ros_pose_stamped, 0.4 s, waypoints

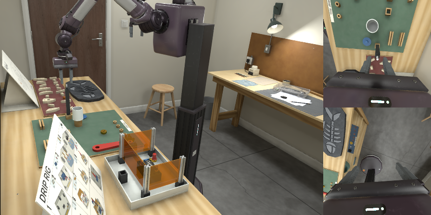R 505 -182 393, 0 0 -100, 0 -100 0, 110. L 357 538 224, -1 0 -100, 44 90 0, 34. Base. Camera -759 1318 655, 51 -77 -39, -81 -58 8
right_pose: {position: {x: 0.5052, y: -0.1823, z: 0.3925}, orientation: {x: 1.000, y: 0.000, z: -0.001, w: 0.001}}
right_gripper: {position: 0.1100}
left_pose: {position: {x: 0.3569, y: 0.5375, z: 0.2236}, orientation: {x: -0.228, y: -0.974, z: 0.000, w: 0.004}}
left_gripper: {position: 0.0341}
base: {forward: 0.0000, left: 0.0000, turn_left: 0.000}

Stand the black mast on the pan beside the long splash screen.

right_pose: {position: {x: 0.5041, y: -0.1825, z: 0.3931}, orientation: {x: 1.000, y: 0.000, z: -0.001, w: 0.000}}
left_pose: {position: {x: 0.3594, y: 0.5373, z: 0.1497}, orientation: {x: -0.227, y: -0.974, z: -0.001, w: -0.002}}
base: {forward: 0.0000, left: -0.0001, turn_left: 0.000}
